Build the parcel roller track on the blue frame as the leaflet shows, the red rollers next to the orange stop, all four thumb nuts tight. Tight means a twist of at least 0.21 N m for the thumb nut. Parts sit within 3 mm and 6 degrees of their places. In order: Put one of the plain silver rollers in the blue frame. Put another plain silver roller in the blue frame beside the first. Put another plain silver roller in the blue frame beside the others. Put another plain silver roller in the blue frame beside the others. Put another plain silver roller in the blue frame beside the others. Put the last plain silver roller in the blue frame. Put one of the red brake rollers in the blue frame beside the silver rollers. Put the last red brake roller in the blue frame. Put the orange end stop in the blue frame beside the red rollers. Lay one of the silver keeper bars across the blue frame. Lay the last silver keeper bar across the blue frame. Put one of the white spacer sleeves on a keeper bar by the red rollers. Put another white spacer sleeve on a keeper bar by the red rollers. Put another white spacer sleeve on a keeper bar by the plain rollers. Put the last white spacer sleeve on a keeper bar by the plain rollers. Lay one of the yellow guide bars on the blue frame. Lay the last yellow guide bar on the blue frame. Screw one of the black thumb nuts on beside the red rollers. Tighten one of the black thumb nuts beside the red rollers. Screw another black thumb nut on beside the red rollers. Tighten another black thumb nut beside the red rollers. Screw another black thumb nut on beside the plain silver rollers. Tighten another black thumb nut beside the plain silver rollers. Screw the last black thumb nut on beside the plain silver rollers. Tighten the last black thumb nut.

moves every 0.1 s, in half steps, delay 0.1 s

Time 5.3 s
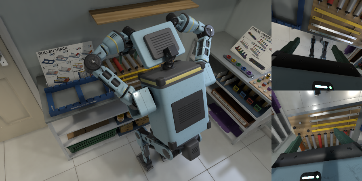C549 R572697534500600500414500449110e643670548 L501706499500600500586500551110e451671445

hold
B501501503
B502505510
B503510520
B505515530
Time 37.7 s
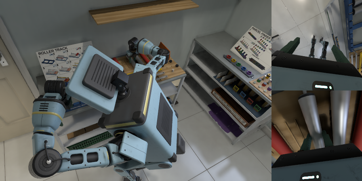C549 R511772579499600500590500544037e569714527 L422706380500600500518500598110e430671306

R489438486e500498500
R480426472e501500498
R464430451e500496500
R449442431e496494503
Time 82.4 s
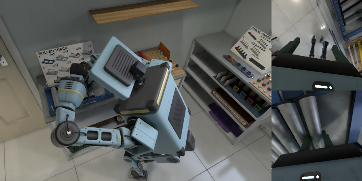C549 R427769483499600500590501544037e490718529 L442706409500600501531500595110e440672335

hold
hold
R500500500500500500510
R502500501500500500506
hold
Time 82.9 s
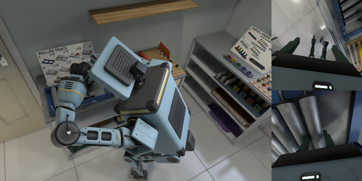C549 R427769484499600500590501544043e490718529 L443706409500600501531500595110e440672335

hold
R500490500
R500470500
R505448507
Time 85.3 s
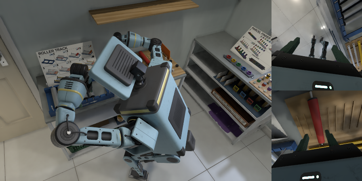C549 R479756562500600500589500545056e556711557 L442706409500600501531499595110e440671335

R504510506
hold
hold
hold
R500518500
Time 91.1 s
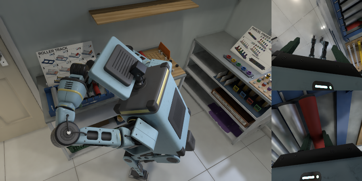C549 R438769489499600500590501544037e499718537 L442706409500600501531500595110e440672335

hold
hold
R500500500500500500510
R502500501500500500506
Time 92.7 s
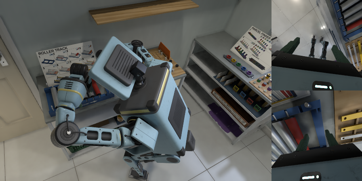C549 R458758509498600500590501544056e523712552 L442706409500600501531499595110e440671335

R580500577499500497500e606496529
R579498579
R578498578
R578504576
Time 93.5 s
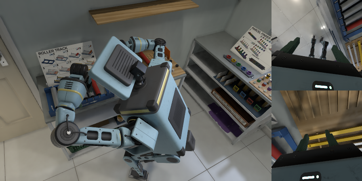C549 R494758545499600500590501544056e568709555 L443706409500600501531499595110e440672335

R578500578
R578498578e577494475
R578498578e569500473
R578500578
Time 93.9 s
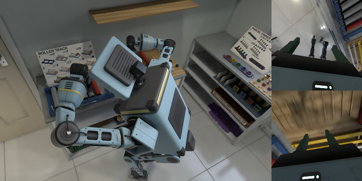C549 R510757562499600500590501544056e585708550 L442706409500600501531499595110e440672335

R579502579
R579500579
R578498578
R577500575e532500480
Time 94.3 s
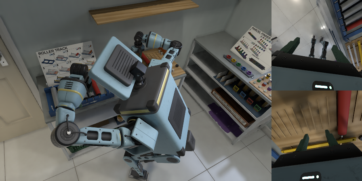C549 R525758577499600500590501544056e596706544 L442706409500600501531499595110e440672335

R575500574501498498500e520504487
R564500565e513502491
R550500549
R534500535
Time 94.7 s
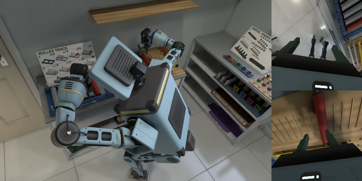C549 R539758591500600500589501545056e599706542 L442706409500600501531499595110e440672335

R524500523
R514500513
R505500507
hold
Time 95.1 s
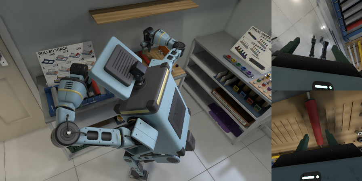C549 R542758594500600500589500545056e599706542 L442706409500600501531499595110e440672335

hold
hold
R497516501
R496536503
R497554501
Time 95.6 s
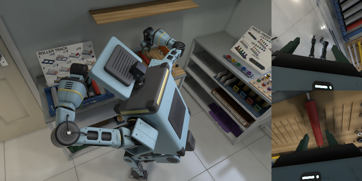C549 R542761594500600500589500545056e599706542 L442706409500600501531499595110e440672335

R499564502e500508500
R500558500e500510500
R500544500502502501500
R500526500
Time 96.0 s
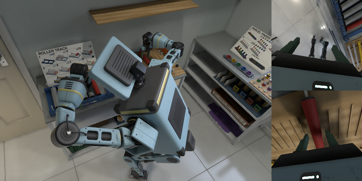C549 R542772595500600500589500545056e598707543 L442706409500600501531500595110e440672335

R500512500
hold
hold
R500500500
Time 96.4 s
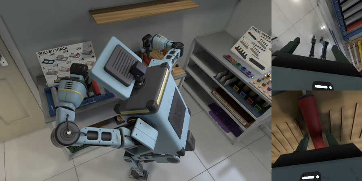C549 R542775595500600501590500544056e598707543 L442706409500600501531499595110e440672335

hold
R500500500500500500471
hold
hold
hold
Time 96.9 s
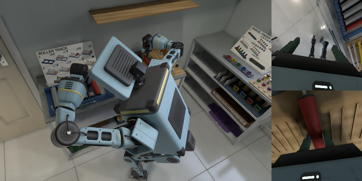C549 R541775595500600501590500544037e598707543 L442706409500600501531499595110e440672335

R502498501
R502480501
R498458499
R488438488
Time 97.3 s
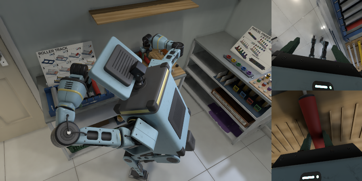C549 R542772595500600501590500544037e599707542 L442706409500600500531500595110e440672335

R477426475
R459426456e496502503
R445438440e493506505
R432450429e483506512
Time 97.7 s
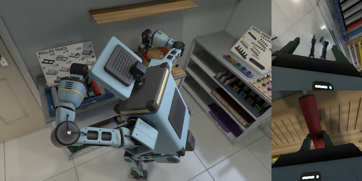C549 R534756586500600501590500544037e598707542 L443706409500600500531500595110e440672335

R428460425
R426468424
R427474422
R426480419
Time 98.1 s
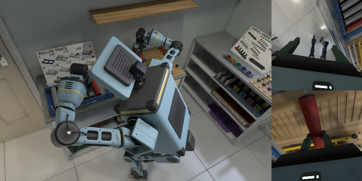C549 R521750572500600501590500544037e592707546 L442706409500600500531500595110e440672335

R425484421
R423486420
R424488418
R426492419
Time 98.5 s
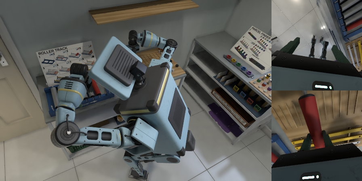C549 R505747554500600501590500544037e579707552 L442706409500600500531500595110e440672335

R425496421
R425498421
R426498419e405504516
R426498419e400500509
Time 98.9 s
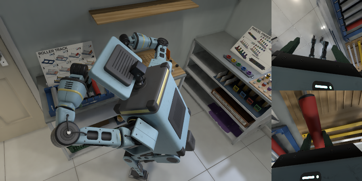C549 R489746537500600501590500544037e559709556 L442706409500600500531500595110e440671335

R425496421499500502500
R425498421
R425498421
R426498419
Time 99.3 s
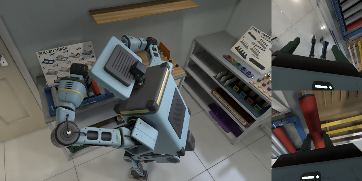C549 R473746520500600500590500544037e536710555 L442706409500600500531500595110e440672335

R426498419e394494471
R427498422
R431500426
R445512440
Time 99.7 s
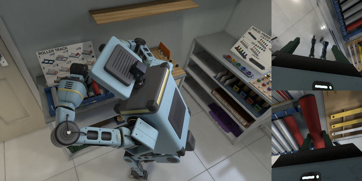C549 R457746503500600500590500544037e514709548 L442706409500600500531500595110e440671335

R459522456
R477526475
R489522490
R497514496
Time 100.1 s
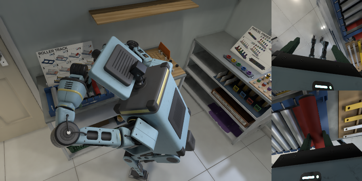C549 R449751494500600500590500544037e507712544 L442706409500600500531500595110e440671335

R498506499
hold
hold
hold
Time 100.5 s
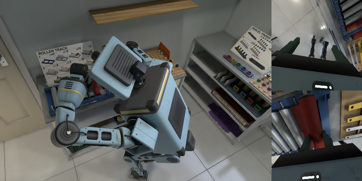C549 R449753494499600500590500544037e507712544 L442706409500600501531500595110e440671335

R502514501
R502532501
R502544501498500499500
R500544500
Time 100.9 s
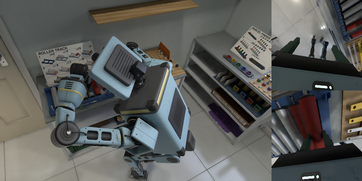C549 R449760494500600500590500544037e508715544 L442706409500600501531500595110e440671335

R500542500
R500536500
R500526500
R500518500
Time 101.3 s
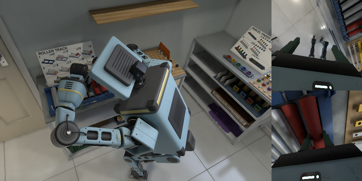C549 R449767494500600499590501544037e508719544 L442706409500600501531500595110e440671335

R500510500
R501506498
hold
hold
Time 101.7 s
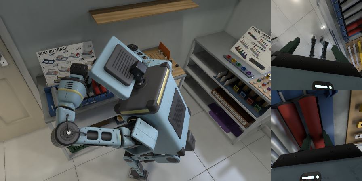C549 R449769494499600500590501544037e509720544 L442706409500600501531500595110e440671335

hold
R500500500498500499510
R500500500498500499506
hold
hold
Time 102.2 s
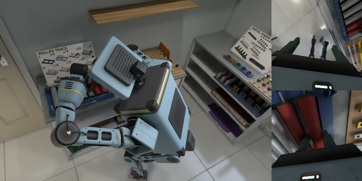C549 R449769495500600500590501544043e509720544 L443706409500600501531500595110e440671335

R500490500
R502470501e497482501
R508450506e505472507
R523440518e520468514
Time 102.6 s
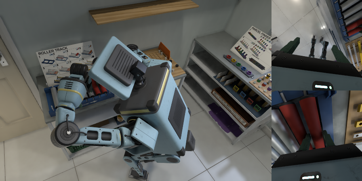C549 R449765495500600499590500544043e509717545 L442706409500600501531500595110e440672335

R543442535500500500507
R563454553
R575466566
R579474570
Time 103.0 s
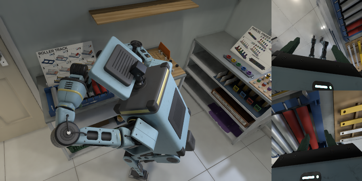C549 R462753505499600500590501544050e523712552 L442706409500600501531499595110e440672335

R583478572
R583482572
R583486572
R582488569
